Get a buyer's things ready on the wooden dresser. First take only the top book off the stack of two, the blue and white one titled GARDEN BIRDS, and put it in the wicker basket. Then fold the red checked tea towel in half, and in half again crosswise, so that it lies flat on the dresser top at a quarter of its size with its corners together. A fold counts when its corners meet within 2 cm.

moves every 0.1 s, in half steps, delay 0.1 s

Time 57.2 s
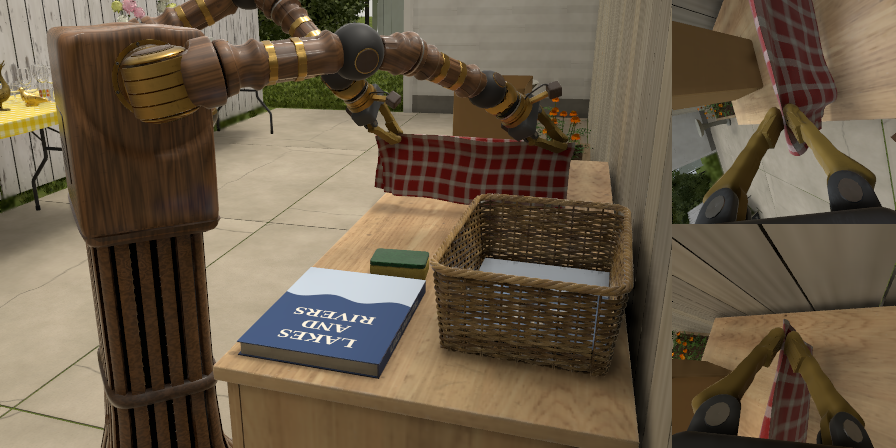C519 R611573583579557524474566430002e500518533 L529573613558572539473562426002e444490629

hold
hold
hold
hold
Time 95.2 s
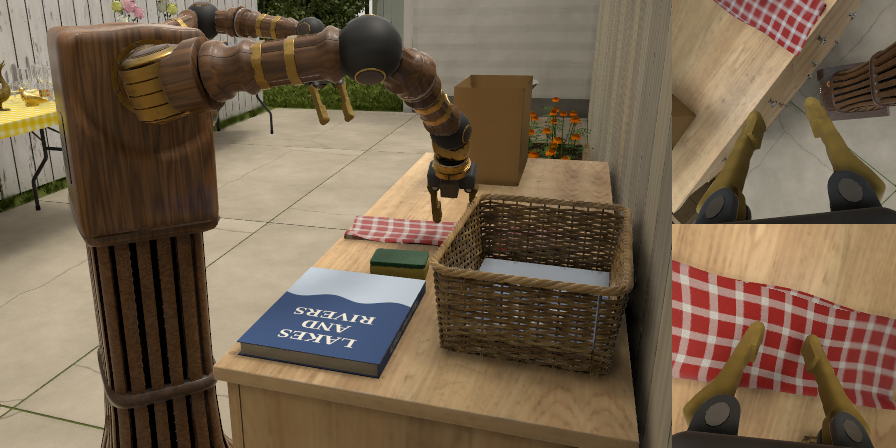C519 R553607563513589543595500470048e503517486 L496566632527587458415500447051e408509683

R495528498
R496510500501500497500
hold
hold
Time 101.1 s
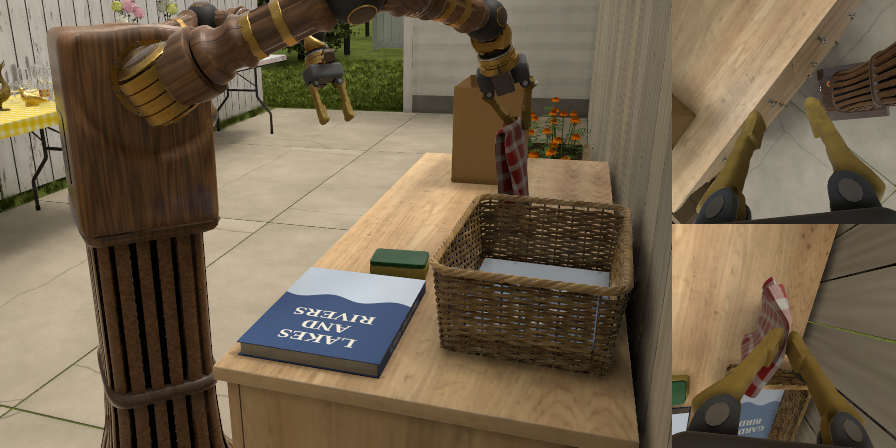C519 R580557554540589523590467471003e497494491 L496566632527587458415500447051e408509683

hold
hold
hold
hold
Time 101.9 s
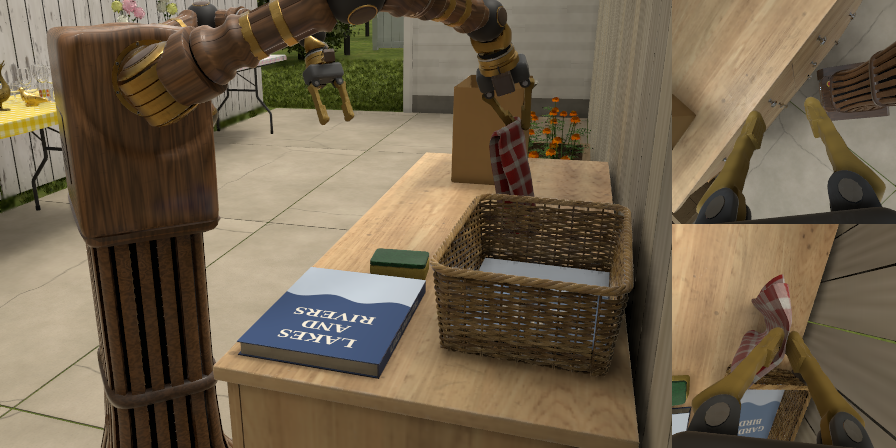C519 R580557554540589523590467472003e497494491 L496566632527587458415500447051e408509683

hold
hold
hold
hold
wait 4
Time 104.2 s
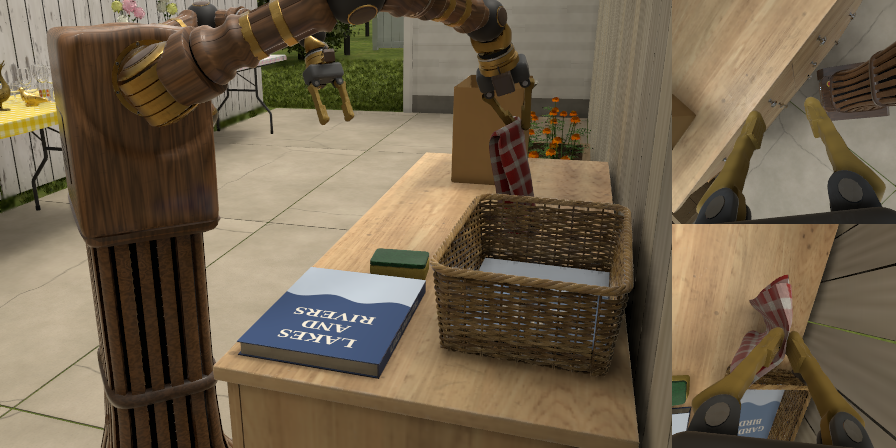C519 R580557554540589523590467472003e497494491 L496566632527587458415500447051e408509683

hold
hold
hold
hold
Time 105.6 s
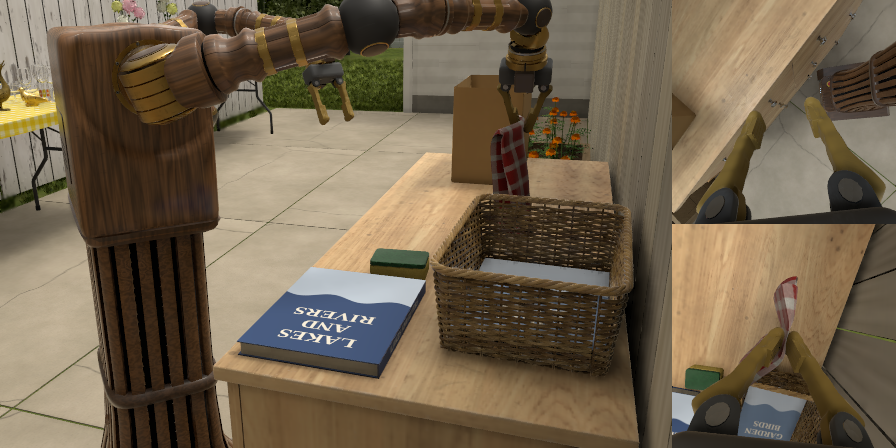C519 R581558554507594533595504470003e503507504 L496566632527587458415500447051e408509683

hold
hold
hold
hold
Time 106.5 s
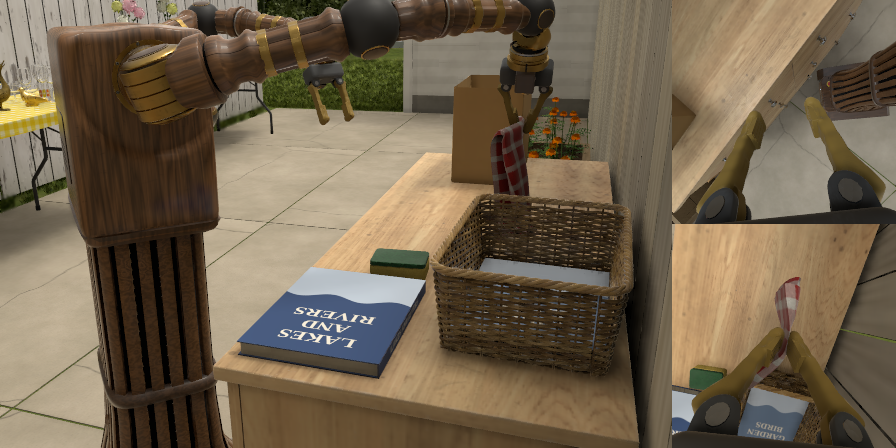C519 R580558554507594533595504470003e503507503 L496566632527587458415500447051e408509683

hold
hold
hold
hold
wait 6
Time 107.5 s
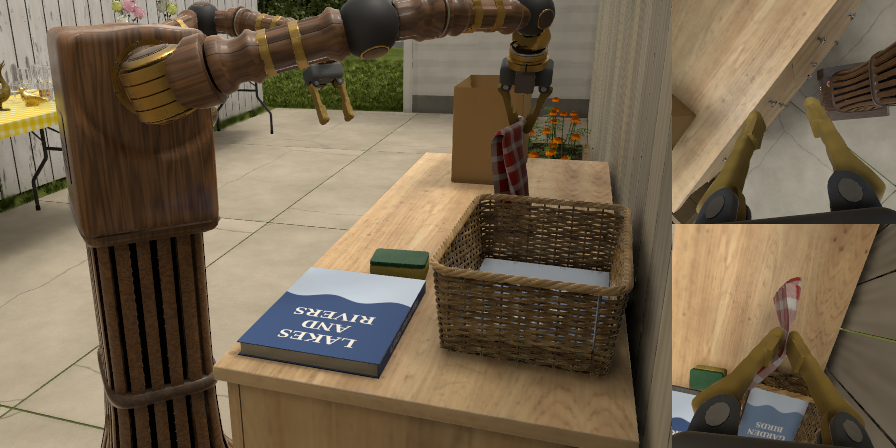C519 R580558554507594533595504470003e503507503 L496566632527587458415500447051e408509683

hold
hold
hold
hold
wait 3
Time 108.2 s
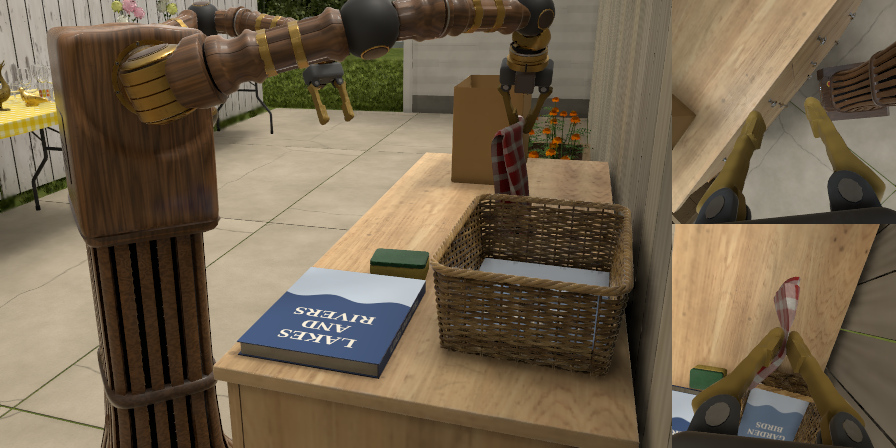C519 R580558554507594533595504470003e503507503 L496566632527587458415500447051e408509683

hold
hold
hold
hold
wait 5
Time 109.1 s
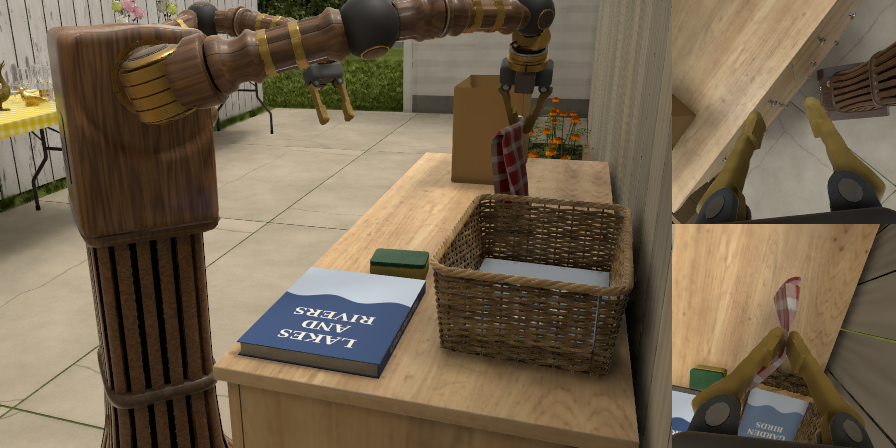C519 R580558554507594533595504470003e503507503 L496566632527587458415500447051e408509683

hold
hold
hold
hold
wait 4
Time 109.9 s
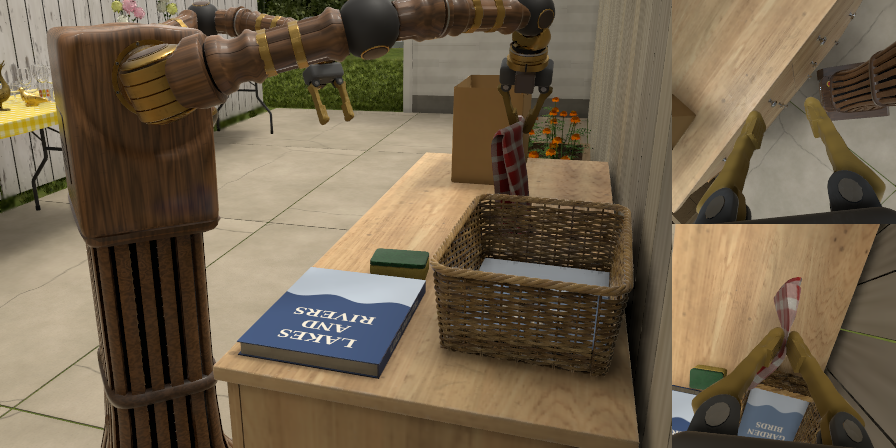C519 R580558554507594533595504470003e503507503 L496566632527587458415500447051e408509683

hold
hold
hold
hold
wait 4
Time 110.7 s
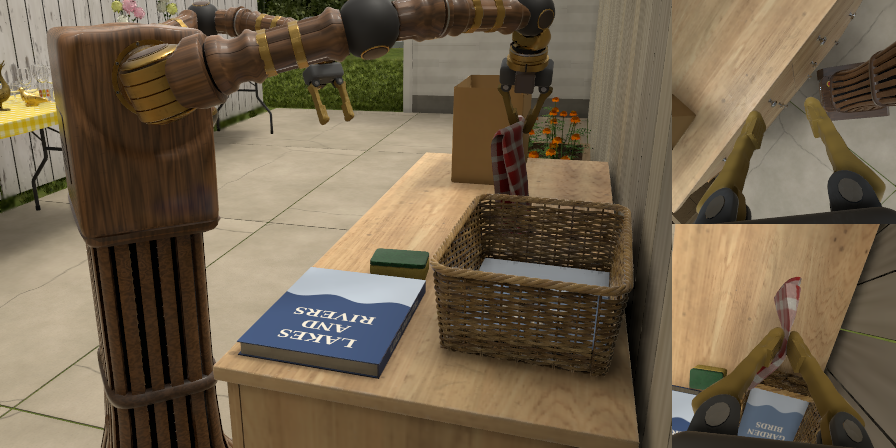C519 R580558554507594533595504470003e503507503 L496566632527587458415500447051e408509683

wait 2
R466520507499496503500
R462532507500498500500
R454538509501500497500
R442534510500502494500
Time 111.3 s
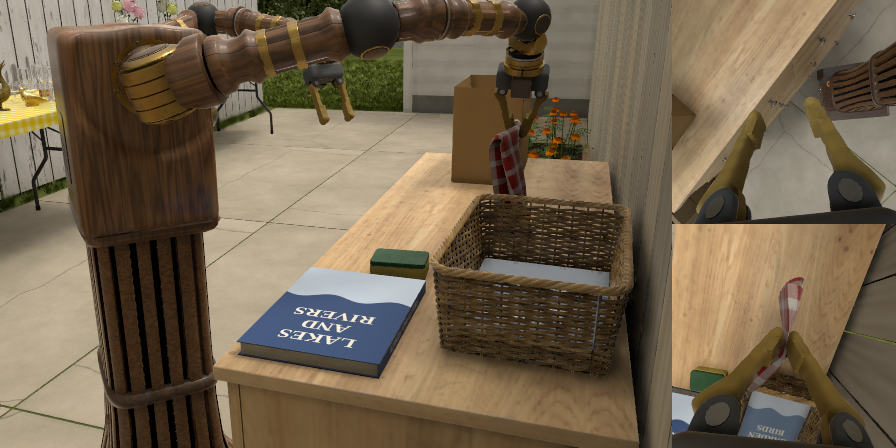C519 R578562555507594533595504470003e503506499 L496566632527587458415500447051e408509683

R429530517499500492500
R422528520498500490500
R424528519498500490500e494484491
R422532520497500488500e496484501
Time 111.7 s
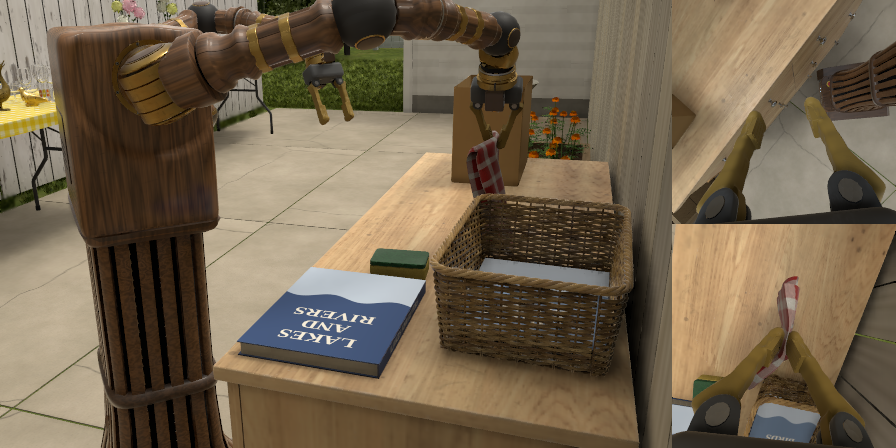C519 R567567558512594533595499470003e500501489 L496566632526587458415500447051e408509683

R421536523495500487500
R419540523494500485500
R419546523496500484500
R418550522496500484500
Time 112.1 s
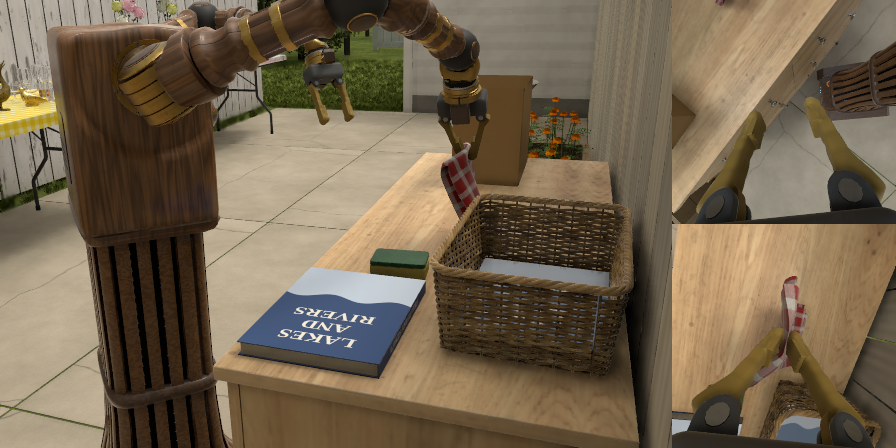C519 R555574562520593530595490470003e497495487 L496566632526587458415500447051e408509683

R419554523496500484500
R419560523493500483500
R419566523493500483500
R420570521493500481500
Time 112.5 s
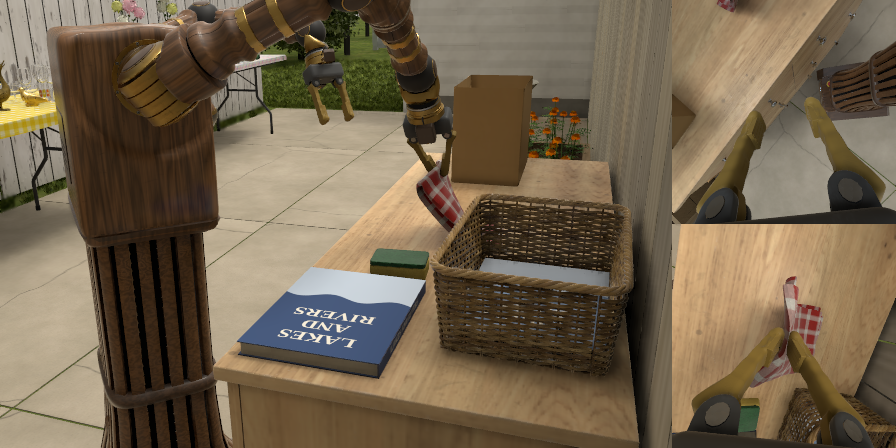C519 R542584566528592527593480470003e495488495 L496566632526587458415500447051e408509683

R419574517493500483500
R420576516493500483500
R424574519496500484500
R428568520496500484500
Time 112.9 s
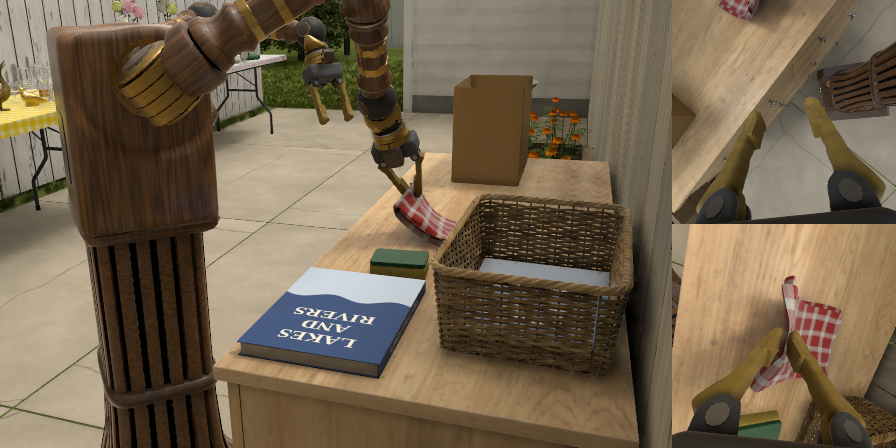C519 R530596570537590524591470471003e495487509 L496566632527587458415500447051e408509683

R428560520499500486500
R428554520499500486500
R428548520497500488500
R432544518497500488500
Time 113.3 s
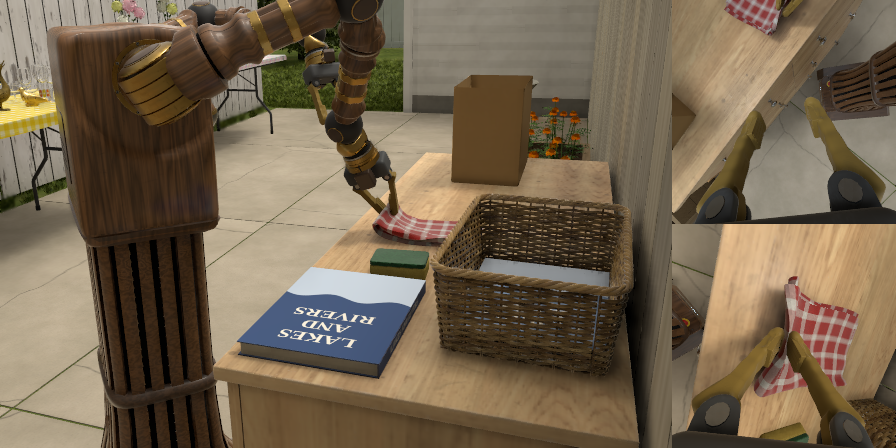C519 R519605574544587522588462472003e499497514 L496566632527587458415500447051e408509683

R448530514
hold
R487506501499500498500
R495502498
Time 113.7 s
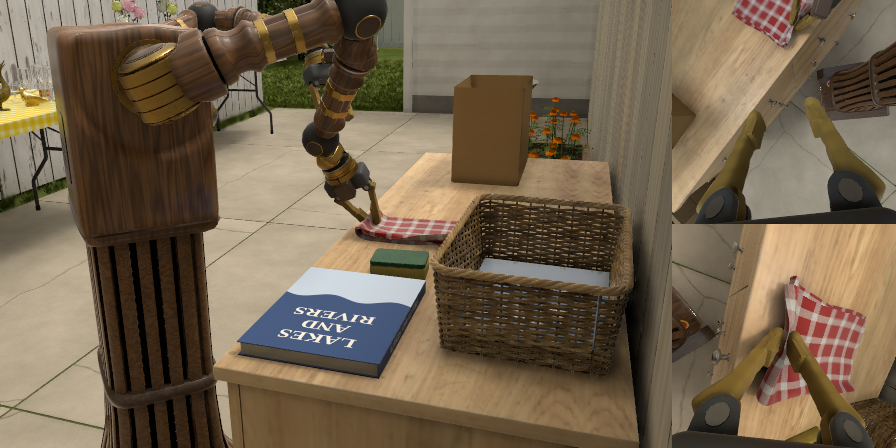C519 R513609576547585522587459472003e500501520 L496566632527587458415500447051e408509683

hold
hold
hold
hold
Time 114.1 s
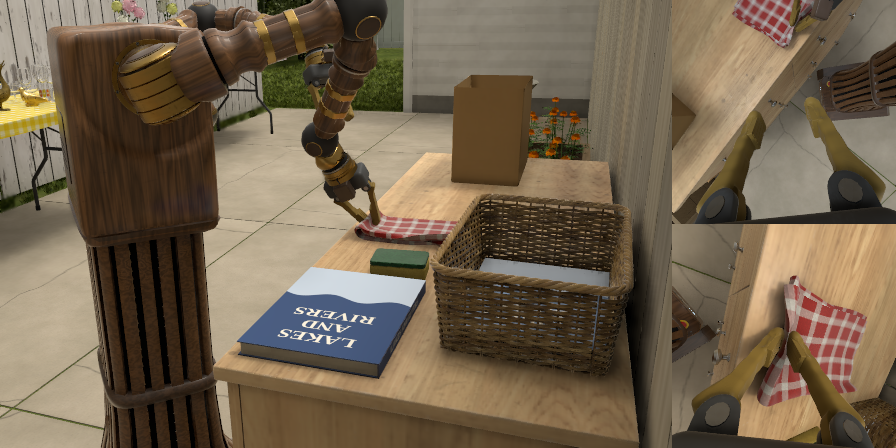C519 R513610576547585522587459472003e500501520 L496566632527587458415500447051e408509683

R496500495
hold
R496502495
hold
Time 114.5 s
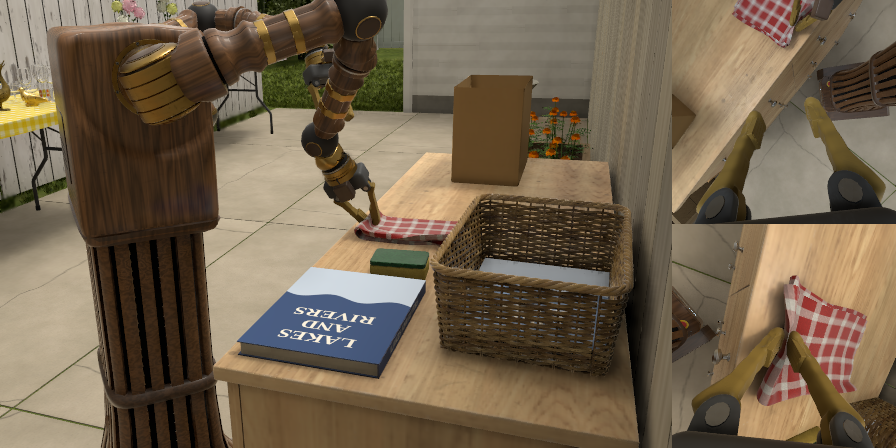C519 R513610576547585522587459472003e500501520 L496566632527587458415500447051e408509683

hold
hold
R499484496503500514500
R500468494507500528500
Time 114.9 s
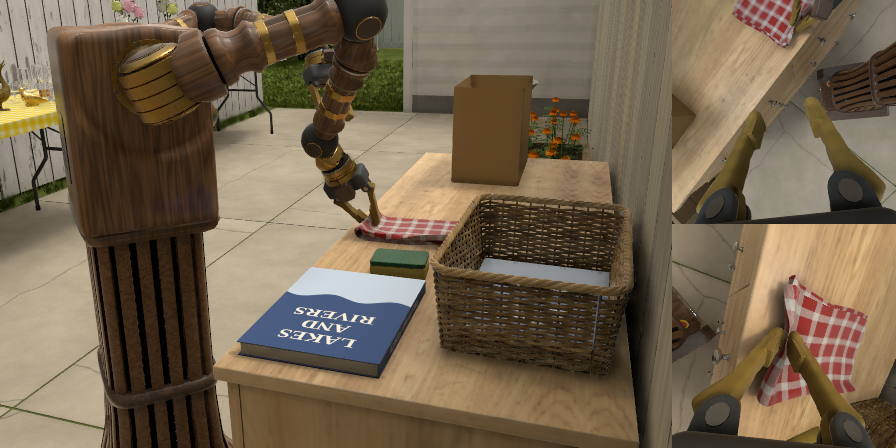C519 R513610576546586522587460472003e500501519 L496566632527587458415500447051e408509683

R503448492510500541500
R504438488509500546500e473430465
R513424490512500542500e478442455
R525414492513502538500e489470435
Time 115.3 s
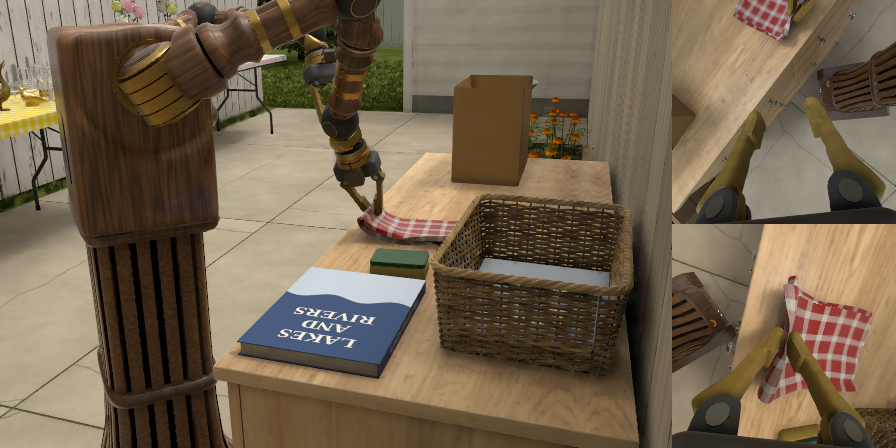C519 R515601574525593526594483470003e496490510 L496566632527587458415500447051e408509683

R536410492513502533500e505508414
R541412488512500530500e518542405
R545414484511500528500e523562407
R551418478508498525500
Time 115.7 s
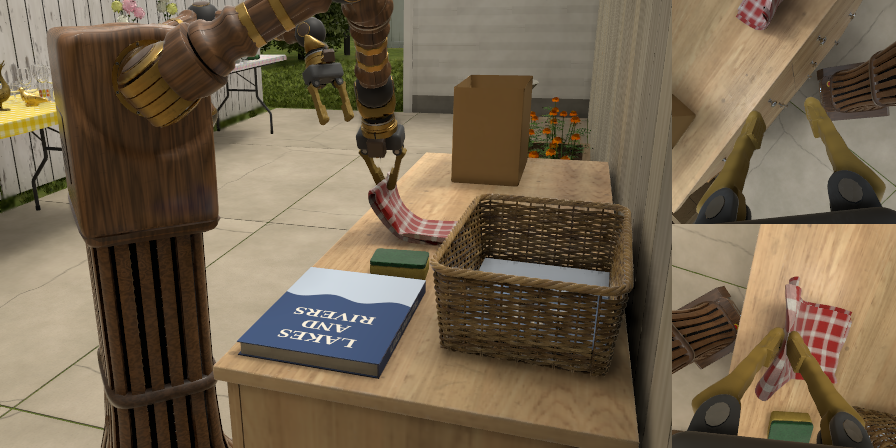C519 R522586573510594533595501469003e495489494 L496566632527587458415500447051e408509683

R557424475506498521500
R563428475505498517500
R568434475505500513500
R571438474504500509500
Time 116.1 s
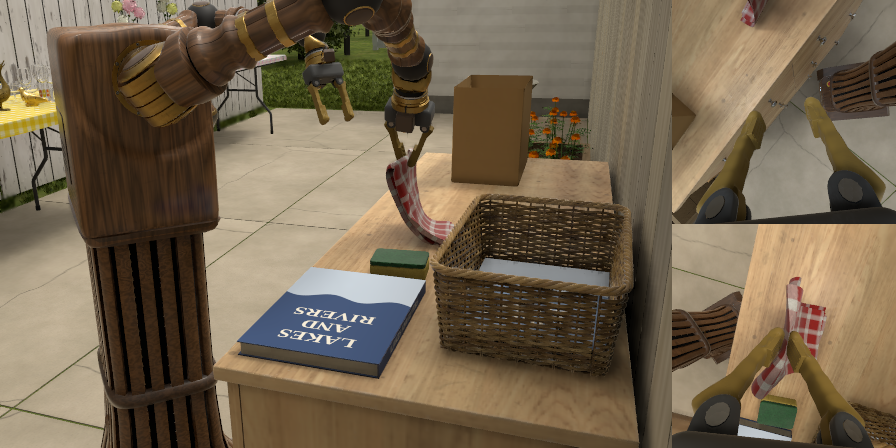C519 R533574569499593536594513470003e496495484 L496566632527587458415500447051e408509683

R573442473
R573446473
R575452472
R575458472
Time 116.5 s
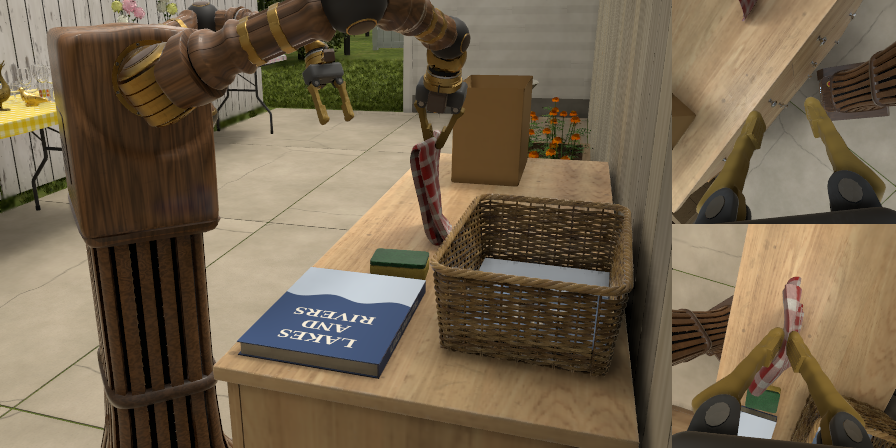C519 R545565565496593537594516470003e497497484 L496566632527587458415500447051e408509683

R576468470
R576474470
R576482470497502499500
R574486471
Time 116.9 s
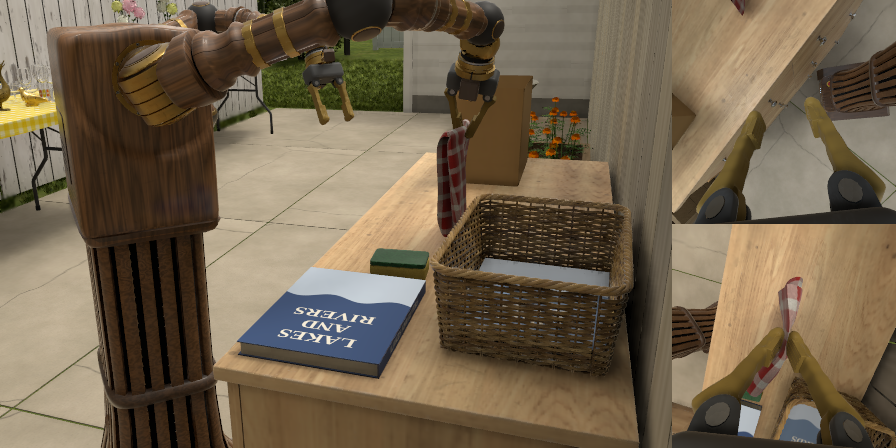C519 R559560560496593537594516470003e500500489 L496566632527587458415500447051e408509683

R572488469497500497500
R561492474
R538494481
hold
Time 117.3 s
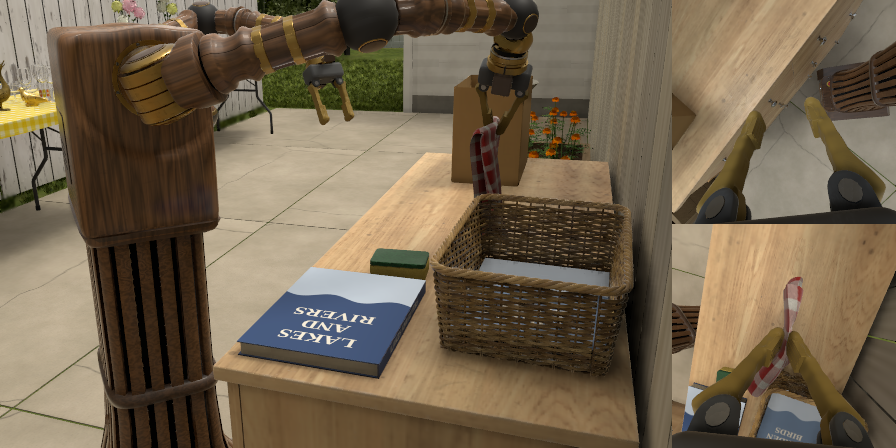C519 R571559557497593536594515470003e502505498 L496566632527587458415500447051e408509683

R496498495499500498500
hold
hold
R484502498
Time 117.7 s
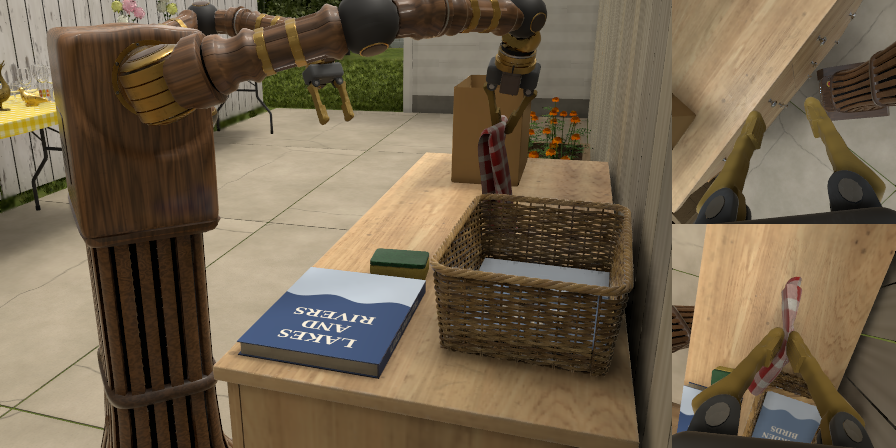C519 R573558556498593536594514470003e503505500 L496566632527587458415500447051e408509683

hold
hold
hold
hold
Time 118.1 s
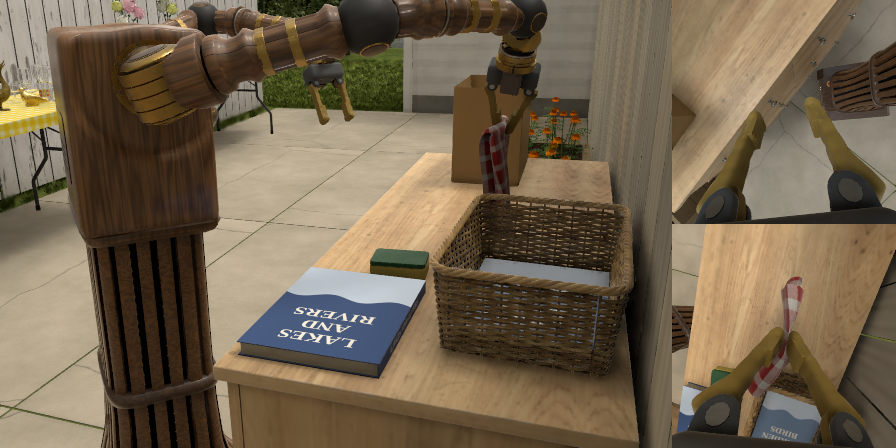C519 R573558556498593536594514470003e503505499 L496566632527587458415500447051e408509683

R480502499
hold
hold
hold
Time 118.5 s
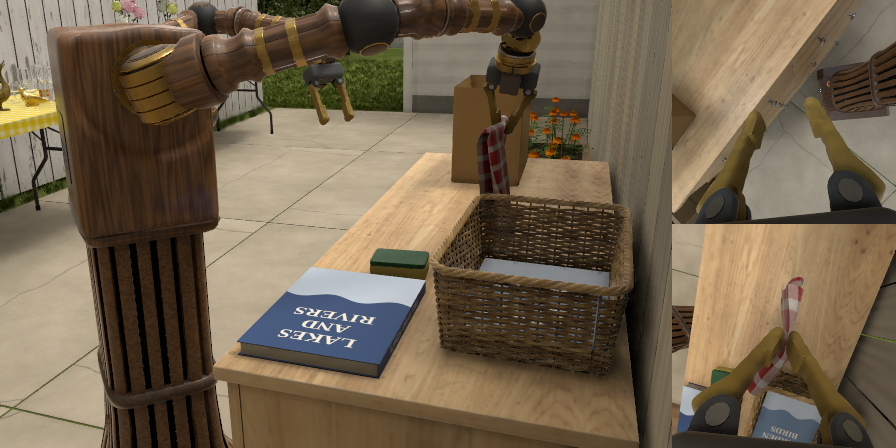C519 R572558556498593536594514470003e502505499 L496566632527587458415500447051e408509683

hold
hold
hold
hold
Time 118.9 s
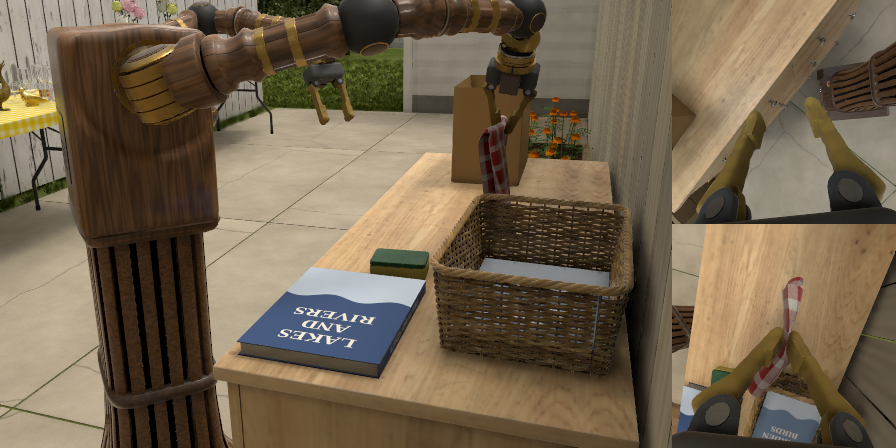C519 R572558556498593536594514470003e502505499 L496566632527587458415500447051e408509683

hold
hold
hold
hold
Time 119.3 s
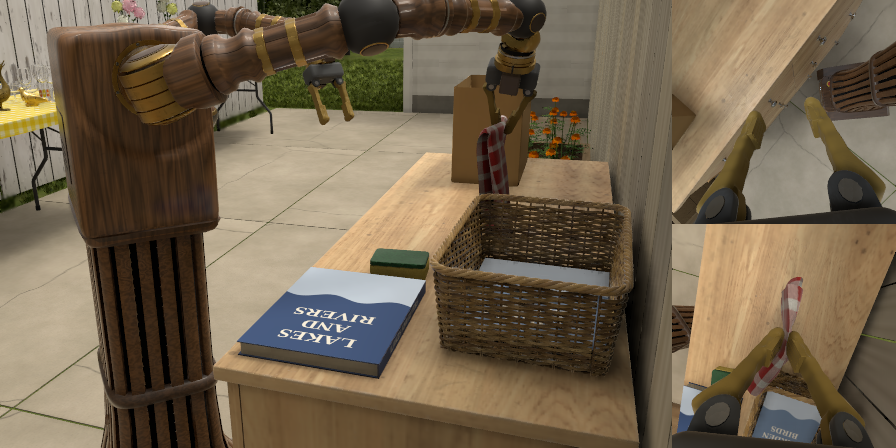C519 R572558556498593536594514470003e502505499 L496566632527587458415500447051e408509683

hold
hold
hold
hold
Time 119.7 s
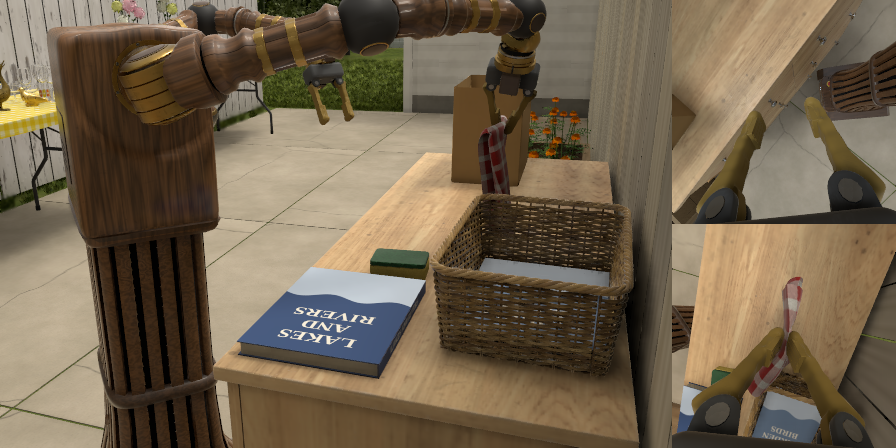C519 R572558556498593536594514470003e502505499 L496566632527587458415500447051e408509683

hold
hold
hold
hold
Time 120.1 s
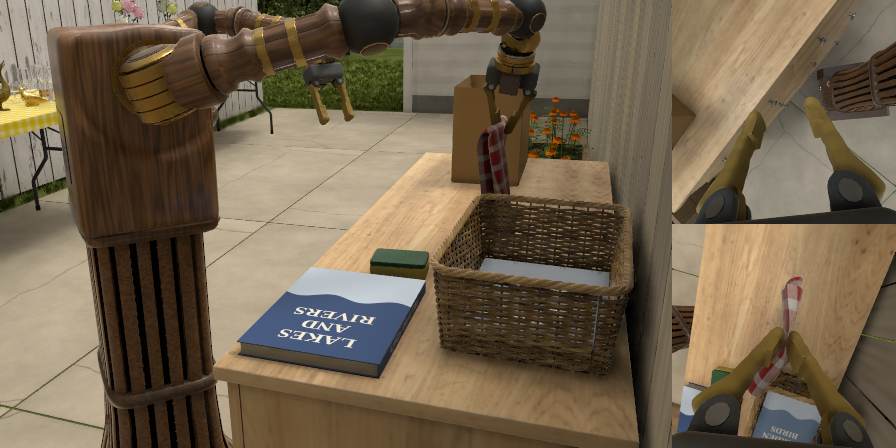C519 R572558556498593536594514470003e502505499 L496566632527587458415500447051e408509683

hold
hold
hold
hold
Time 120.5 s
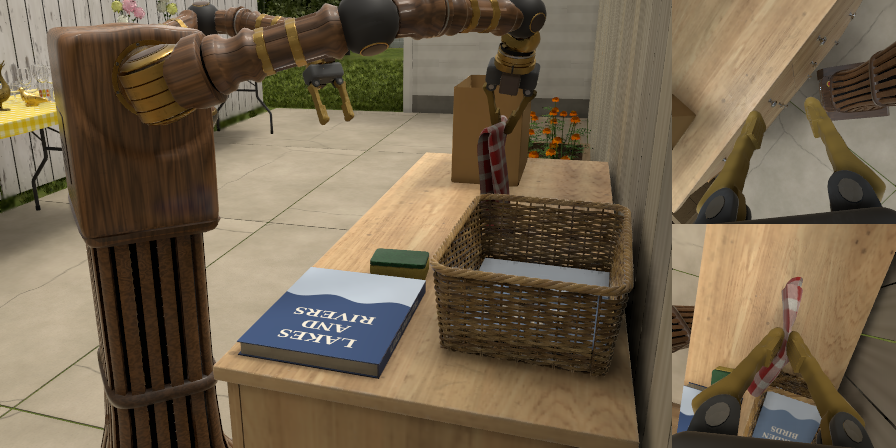C519 R572558556498593536594514470003e502505499 L496566632527587458415500447051e408509683

hold
hold
hold
hold
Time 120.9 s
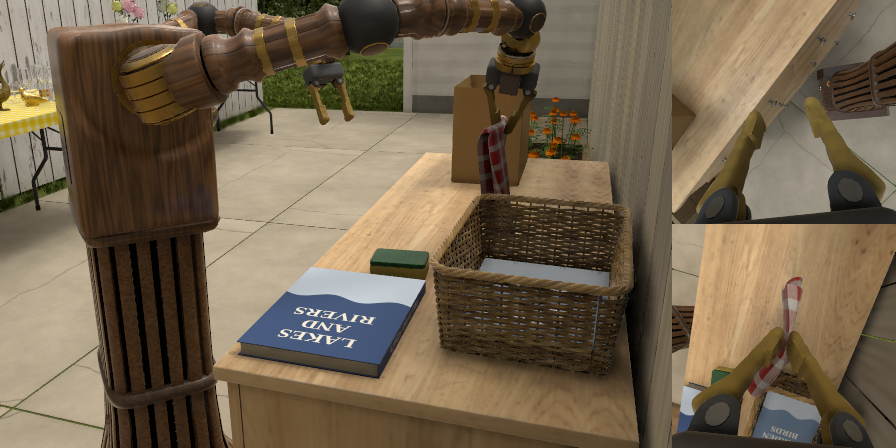C519 R572559556498593536594514470003e502505499 L496566632527587458415500447051e408509683

hold
hold
R484500498
hold
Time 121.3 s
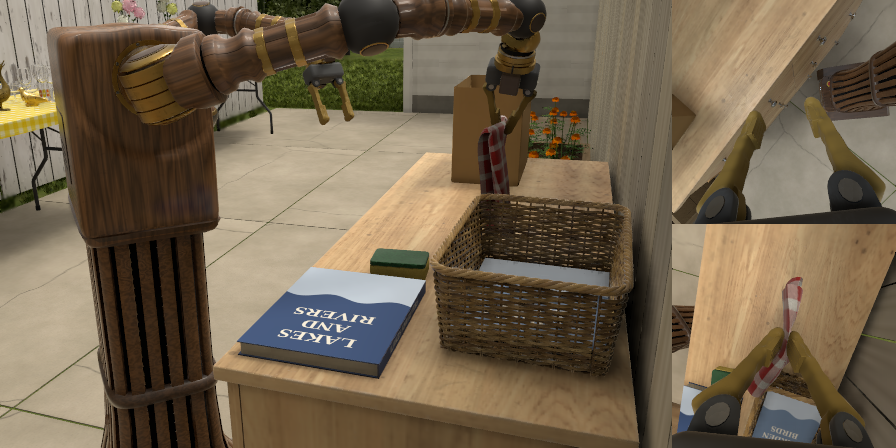C519 R572558556498593536594514470003e502505499 L496566632527587458415500447051e408509683

hold
hold
hold
hold
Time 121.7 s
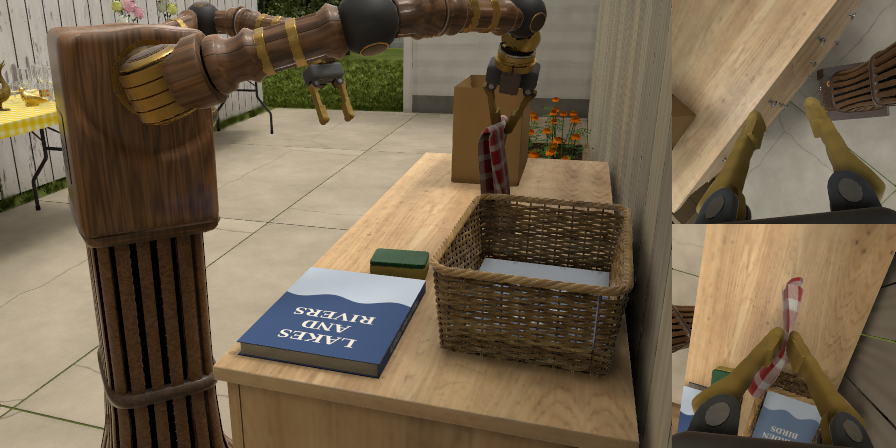C519 R572558556498593536594514470003e502505499 L496566632527587458415500447051e408509683

hold
hold
hold
hold
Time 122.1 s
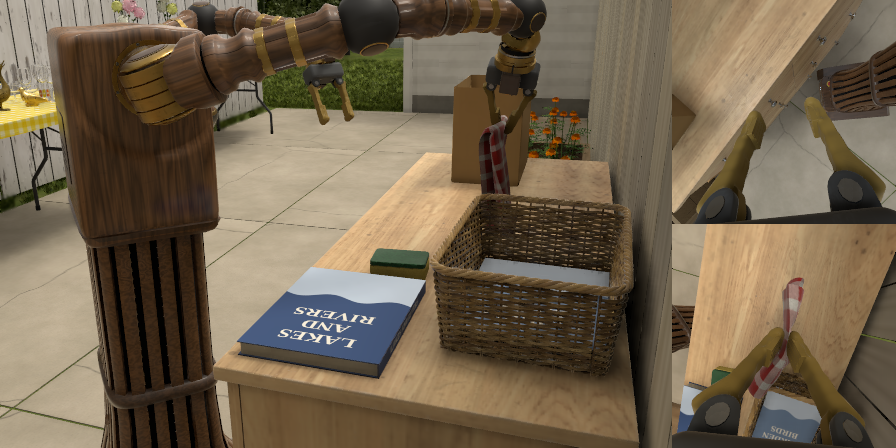C519 R572558556498593536594514470003e502505499 L496566632527587458415500447051e408509683

hold
hold
hold
hold
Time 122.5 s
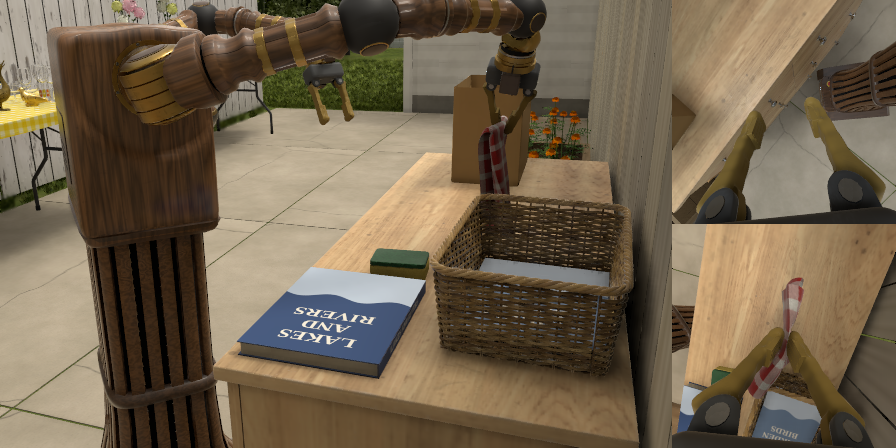C519 R572558556498593536594514470003e502505499 L496566632527587458415500447051e408509683

hold
hold
hold
hold
